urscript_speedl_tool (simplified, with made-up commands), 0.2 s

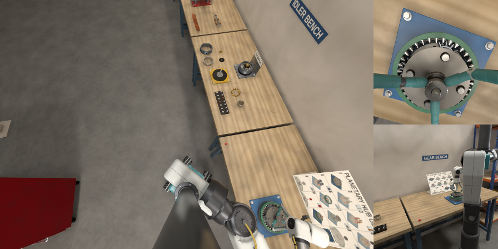R 568 1052 -233, 0 100 -1, -2 -1 -100, 29, tips 0 -20 167, 19 11 167, -18 9 167. Base. Camera 1122, 0 93 37, 100 0 0

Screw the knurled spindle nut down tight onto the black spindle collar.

speedl(in_tool([0.002, 0.004, 0.000, 0.01, 0.00, -0.45]), a=5)
rq_move(211)
set_thumb([0.000, -0.015, 0.005])
set_index([0.020, 0.016, 0.006])
set_middle([-0.021, 0.005, 0.005])
set_base([0.000, 0.000, 0.00])
